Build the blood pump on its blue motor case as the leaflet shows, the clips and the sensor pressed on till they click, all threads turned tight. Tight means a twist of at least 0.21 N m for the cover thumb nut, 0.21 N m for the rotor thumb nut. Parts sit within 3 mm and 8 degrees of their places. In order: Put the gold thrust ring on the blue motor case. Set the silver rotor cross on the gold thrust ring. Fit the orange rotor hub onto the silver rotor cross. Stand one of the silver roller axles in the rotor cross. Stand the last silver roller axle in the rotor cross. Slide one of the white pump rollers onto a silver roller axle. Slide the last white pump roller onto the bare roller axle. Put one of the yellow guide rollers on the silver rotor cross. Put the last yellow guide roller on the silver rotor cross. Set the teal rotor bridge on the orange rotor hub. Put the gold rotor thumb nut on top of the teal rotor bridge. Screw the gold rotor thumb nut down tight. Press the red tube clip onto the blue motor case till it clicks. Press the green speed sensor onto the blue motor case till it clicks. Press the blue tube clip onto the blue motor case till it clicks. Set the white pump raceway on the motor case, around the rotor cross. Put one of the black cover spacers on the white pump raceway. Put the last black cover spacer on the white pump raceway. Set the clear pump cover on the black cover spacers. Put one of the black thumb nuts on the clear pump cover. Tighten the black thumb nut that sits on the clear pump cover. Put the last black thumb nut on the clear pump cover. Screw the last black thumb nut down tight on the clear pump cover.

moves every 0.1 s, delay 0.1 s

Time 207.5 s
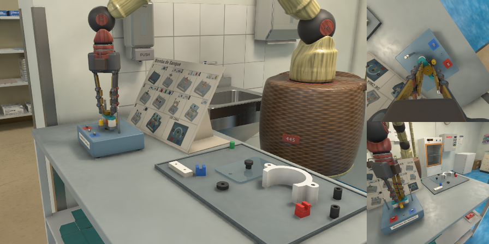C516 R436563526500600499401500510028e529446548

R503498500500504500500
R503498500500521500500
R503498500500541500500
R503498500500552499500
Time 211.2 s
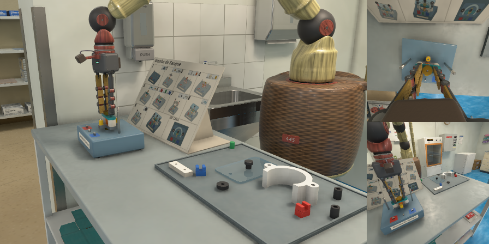C516 R437563526500600499563499423036e529445548

hold
hold
hold
hold
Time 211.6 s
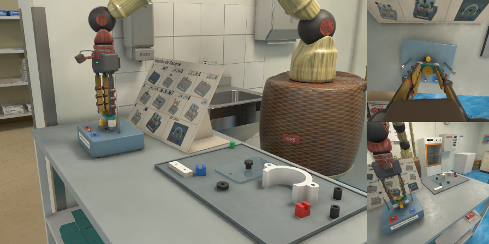C516 R437563526500600499563499422042e528446548

hold
R502491500
R502484500
R505473497
R510468493500498500503
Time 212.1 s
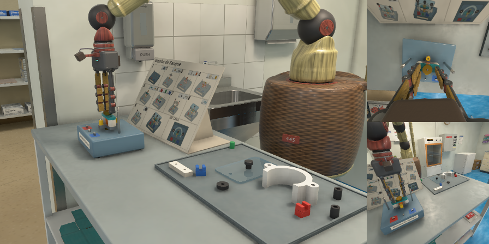C516 R437560526500600499563499422042e529444548

R519468483500495500503
R529477475501492500503
R538488467501489500503
R542496463500487500503
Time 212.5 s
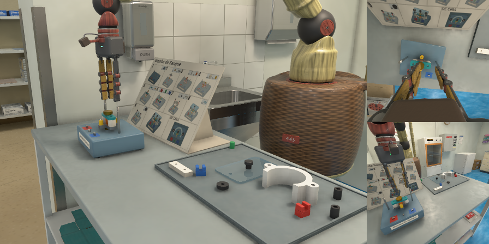C516 R443549520500600499568499427042e536435546

R543502462500486499500
R543504462500486499500
R543506462500486499500
R543506462499486500500
